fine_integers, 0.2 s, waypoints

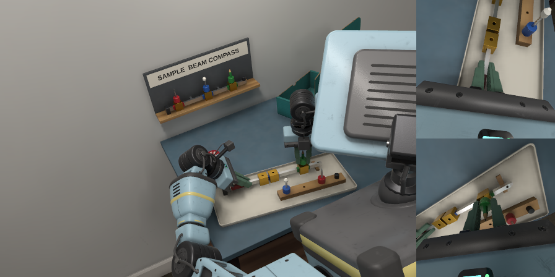R 582 -95 60, 1 0 -100, -46 -89 -1, 21. L 617 90 26, -11 -68 -73, -98 17 -1, 7. Base. Camera -177 389 898, 76 -20 -62, -38 -91 -17
58153,-9454,5968,-30475,7436,-145,2066,61703,9014,2572,15973,-19135,6474,699,0,0,0

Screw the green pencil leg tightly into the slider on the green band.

58223,-9336,5668,-27912,14200,-92,0,61728,9005,2562,15977,-19120,6486,10,16,-5,3
